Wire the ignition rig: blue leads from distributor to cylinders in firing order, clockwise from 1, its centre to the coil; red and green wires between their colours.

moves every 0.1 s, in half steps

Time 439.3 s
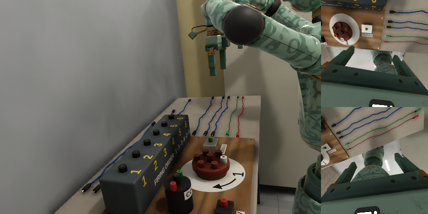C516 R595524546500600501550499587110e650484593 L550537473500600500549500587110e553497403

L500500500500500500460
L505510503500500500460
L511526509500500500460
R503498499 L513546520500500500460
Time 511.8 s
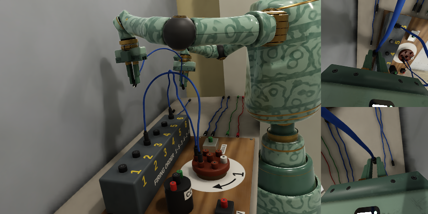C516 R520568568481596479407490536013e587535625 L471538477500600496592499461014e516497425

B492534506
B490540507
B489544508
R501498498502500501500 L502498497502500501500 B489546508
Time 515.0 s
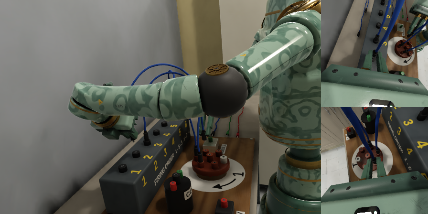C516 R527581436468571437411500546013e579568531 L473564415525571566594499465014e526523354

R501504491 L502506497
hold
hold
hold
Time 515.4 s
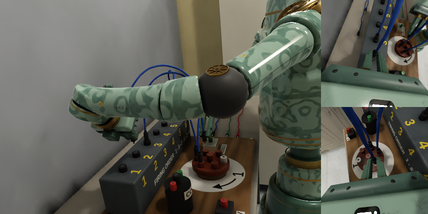C516 R527582435468570436411500546013e579568530 L473565415525571566594499465014e527524354

hold
hold
hold
R499508497 L501506498
R499516497503500499500 L502514497
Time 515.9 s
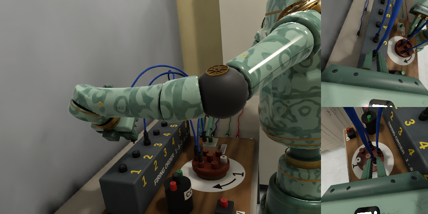C516 R527582435468570437411500546013e579568530 L473566414525571566594499465014e527524354

R499518497 L502520497
R501518498 L501520498
R503514499 L500516500
R502510501 L502512501
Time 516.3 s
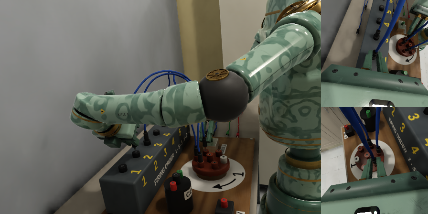C516 R527586434468571437411500546013e580569529 L473570414525571566594499465014e527526355

R500508500 L502510501
R500510500 L500510500
R500512500 L501514498
R502512501 L501516498
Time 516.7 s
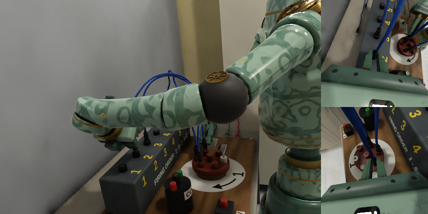C516 R527588434468571437411500546013e581569529 L473572414525571566594500465014e527527355

L503522499
L503530499
L500532500
L502538501
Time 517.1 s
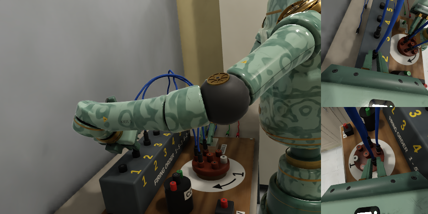C516 R527588434467570437411499546013e581570530 L473574414525570567594500465014e527528356

L502534501
hold
hold
R500514500 L502522501
R500520500 L502512501
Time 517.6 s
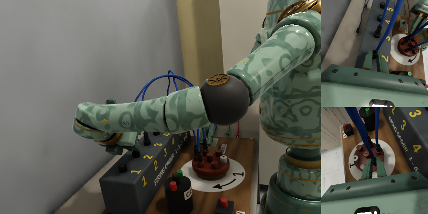C516 R527589434467570437411499546013e582570530 L473574414525569567594500465014e527528356

R500524500502500497500 L502504501
R500528500 L502498501
R500534500 L502496501
R500536500
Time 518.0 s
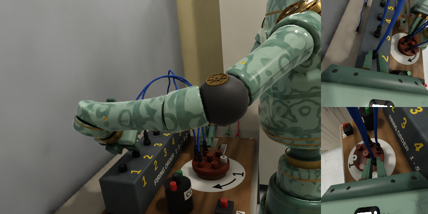C516 R527590434467569436411500546013e583570530 L473574414525571566594499465014e527528355

hold
hold
R500522500
R500512500
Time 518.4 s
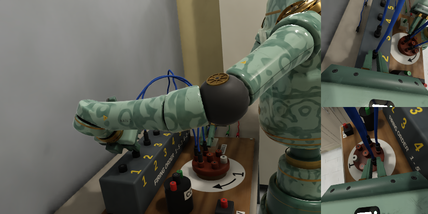C516 R527590434467569436411500546013e583570530 L473574414525571566594500465014e527528355

R500506500
R500498500
hold
hold
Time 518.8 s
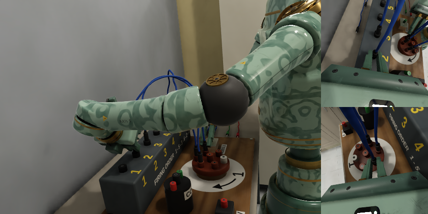C516 R527590434468571437411500546013e582570530 L473574414525571566594499465014e527528355

R500498500500500500510 L500498500501500498510
R500498500500500500508 L501498498501500498508
R504494505 L500494493
R509486513 L497486486
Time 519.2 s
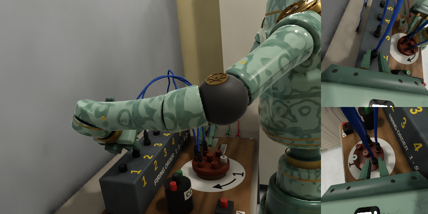C516 R527589435468571437411500546021e581570530 L473573413526571566594499465022e527527355

R514474523 L492474476
R518466535502500501500 L489466469499500502500
R517460547509500497500 L490466472490500505500
R516462560519498493500 L492472478478500508500
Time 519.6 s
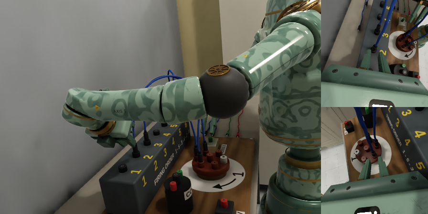C516 R531581444469574441411499546021e581567536 L470566407524575562594500465022e527524354

R513468582525496490500 L493484488473498509500
R510474599528496487500e471450560 L495494497470498509500e495474497
R506480609528498487500e479446565 L495498504469500511500
R504484612529498488500e484440568 L496500509469500511500
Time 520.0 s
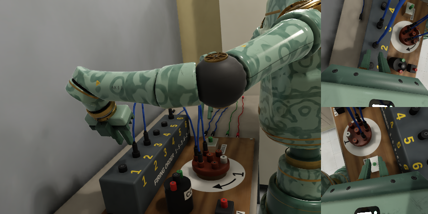C516 R532576465476587456410498544021e575557549 L469565406517588543594499466022e526518353

R500490614529498488500e492440568 L496500517472500510500
R496494614528496487500e499442564 L494500520472500510500
R491500613528496487500e504446557 L493498522470498509500
R487504613529498488500e506450549 L491494525470498509500
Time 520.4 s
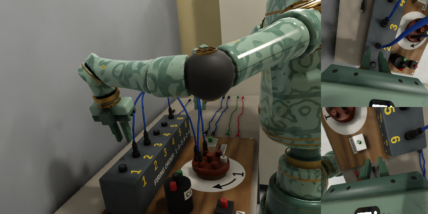C516 R531576490485596475409497541021e575545563 L467565411510597523594498467022e522516357

R485508612529498488500e507454540 L488490530472500510500
R482510610529498488500e507460533 L486484533471500512500
R478514597526498489500e503470521 L485480531472498510500
R478516581523498491500e500480512 L486478529476498508500
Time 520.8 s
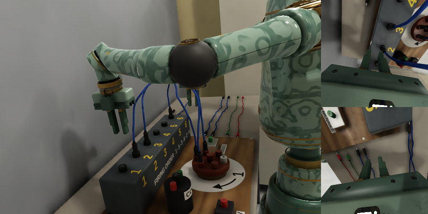C516 R526578512494600494408496539021e577537570 L464561418502600501595498468022e517511367

R483514560519498493500 L488482523481500507500
R486510541513500494500 L492486516487500506500
R493504519507500497500 L496490509493500503500
hold
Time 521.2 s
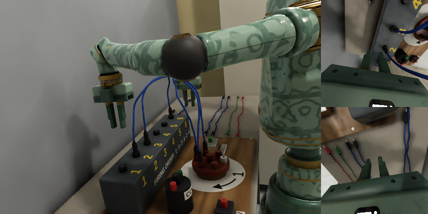C516 R523580520497600502407497538021e576535571 L462559421499600493595499469022e514508374

hold
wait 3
R501500498
R502500497
hold
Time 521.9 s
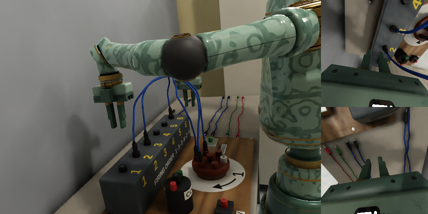C516 R524580519497600502407496538021e576535571 L462559421499600493595499468022e514508374

hold
R500498500
hold
B503492499
B508479498
B512469498
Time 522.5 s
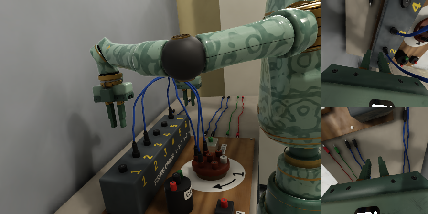C516 R523580523497600503407496538021e576535575 L462559424499600494595499468022e513508378

B512469497
B509478498
hold
hold
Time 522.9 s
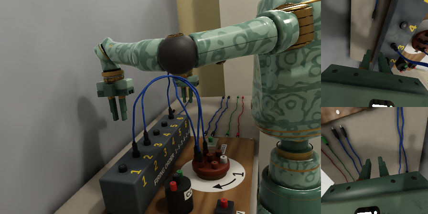C516 R523581536497600502408497538021e575535586 L460559438499600493595498468022e512508390

hold
hold
hold
hold
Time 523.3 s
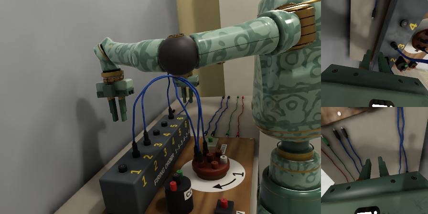C516 R523580535497600502408496538021e575535585 L460559437499600493595499468022e512508389

hold
hold
hold
R495506518506500499509 L502498501500500500509
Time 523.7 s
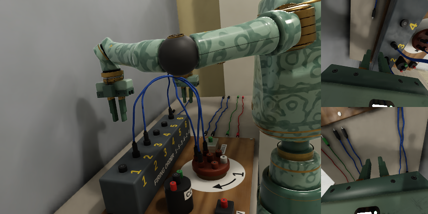C516 R523580534497600502408496538021e575535585 L460559436499600493595499468022e512508389

R489512536512498496500
R482518553517498492500
R477522569524498489500 L500500500
R472528580529496488500
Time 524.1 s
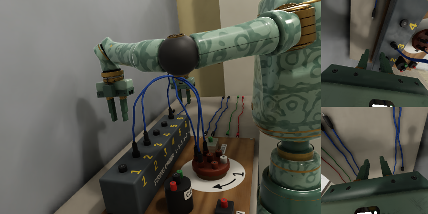C516 R519584546503599515407497537030e574534585 L460559436499600493595499468031e512508389

R469528585531496489500
R471528586532496487500
R469528585532496487500
R468528582532496487500
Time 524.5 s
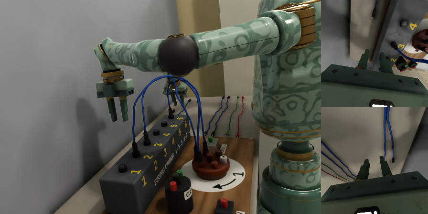C516 R512591564512592538406498533030e569534580 L460559436499600493595499468031e512508389

R468526579532496487500 L501500498498500499500
R468524575533496490500
R470522569530496491500 L500498500
R473520556525496490500
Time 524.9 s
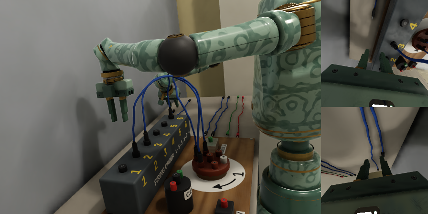C516 R505597581519579558405500531030e563536571 L460559436500600492595498468031e512508389

R475514546520496494500
R482510531514496497500
R489506521508498498500
R493502510
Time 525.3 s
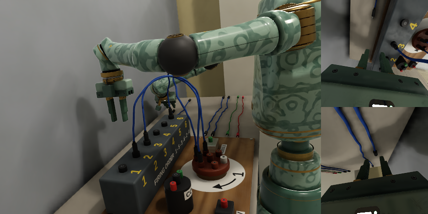C516 R501599589521571567404501529030e558537563 L460559436500600492595498468031e512508390

L501500498500498500500
R499500497502498501500
R501500498
hold
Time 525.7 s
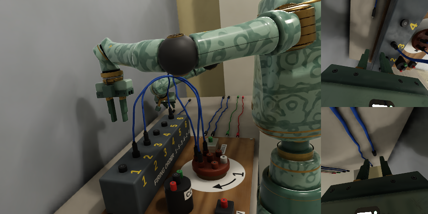C516 R501600589521571568404500529030e558537563 L460559436500600492595498469031e512508390

R502500504500500500496
R506504513
R510512528
R514522538
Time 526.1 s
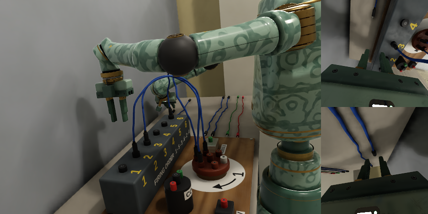C516 R502601592521571568404501529026e559537564 L460559436500600492595498469031e512508389

R514530540
R511532531
R506530516
R503524507
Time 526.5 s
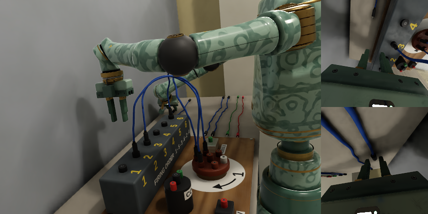C516 R504608599521571567404501529026e559539563 L460559436500600492595498469031e512508389

R501516503
R500508500
hold
hold
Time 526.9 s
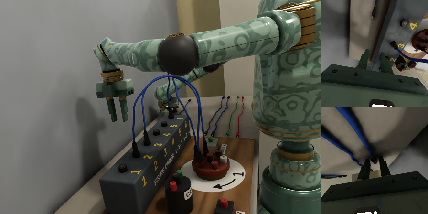C516 R504610599521571568404500529026e559540561 L460559436500600492595498469031e512508390

R501500498499500502474
hold
R500500500
R500498500
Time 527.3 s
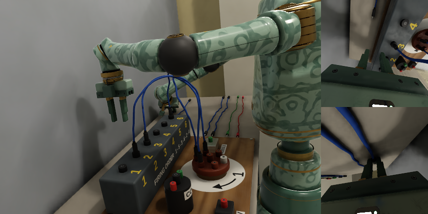C516 R504610599520571568404500529013e559540562 L460559436500600492595498469031e512508390

R499490502
R502480504 L502498501
R505468510500498500500 L507500507494500501500
R506460516 L516504520488500504500
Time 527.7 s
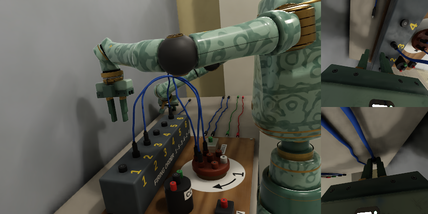C516 R504606600520571568404500528013e561539567 L461559437500600491595498469031e511508390

R503470507500498500500 L529508543481498507500
R501484491501496498500 L541514565476496508500
R504490476501494498500 L544518576473496509500
R506490468 L543516578473496509500
